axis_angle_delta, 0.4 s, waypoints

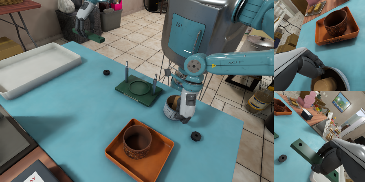R 556 -274 207, 0 0 -100, 94 34 0, 29, tips 16 24 124, 21 68 125, 4 69 125. L 435 270 49, -18 -26 -95, -54 -78 32, 0, tips 15 -40 124, 23 -51 125, 4 -53 125. Base. Camera 806 447 517, -46 -56 -69, -80 59 6

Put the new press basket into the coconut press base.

right position: -0.1 0.1 0.1; rotation: -0.01 0.99 -0.11 0.3; gripper: 1.4; thumb: 0.1 1.9 -0.5; index: 0.0 -1.3 -0.4; middle: -0.1 -0.6 -0.2
left position: 0.0 0.0 0.8; rotation: 0.28 0.55 -0.79 0.5; thumb: 0.3 -2.0 -0.9; index: -0.3 1.3 -0.6; middle: 0.1 0.6 -0.3
base: 0.0 0.0 0.0
